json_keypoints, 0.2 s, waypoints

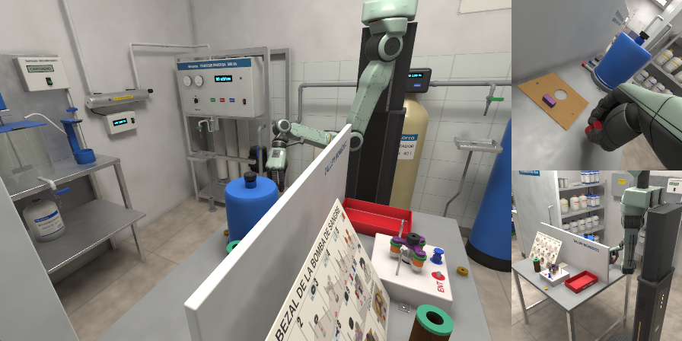R 457 -317 82, 0 4 -100, 99 13 1, 5, tips 20 42 148, 31 66 150, 8 66 150, -13 51 69. Base. Camera 1381 85 576, -80 -46 -38, -47 88 -5
{"arm": {"points": [456.2, -321.9, 201.5, 444.1, -318.2, 81.5, 469.2, -315.1, 81.8], "thumb": [19.5, 41.8, 148.2], "index": [31.1, 66.0, 149.6], "middle": [8.1, 66.4, 150.3], "ring": [-13.4, 51.3, 69.5]}, "base": [0.0, 0.0, 0.000]}

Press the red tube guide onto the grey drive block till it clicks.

{"arm": {"points": [493.9, -321.9, 235.6, 484.5, -311.1, 116.0, 504.3, -308.5, 116.4], "thumb": [20.5, 54.0, 144.9], "index": [29.7, 60.6, 147.7], "middle": [7.5, 59.7, 147.2], "ring": [-13.3, 51.6, 68.8]}}
